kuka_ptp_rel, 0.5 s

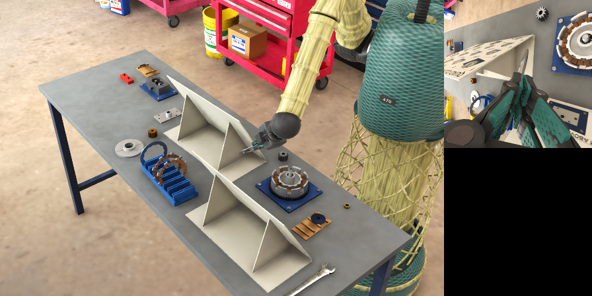R joints 142 -9 6 102 -30 -69 56, 675 -231 236, -31 -57 -76, 36 67 -65, 1. Torso joints 676. Camera 1828 531 1301, -61 -49 -62, -62 78 -1

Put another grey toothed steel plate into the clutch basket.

PTP_REL {A1 -15.79, A2 -5.93, A3 11.25, A4 -6.46, A5 -9.44, A6 -28.35, A7 19.38}
GRIP(0.0)
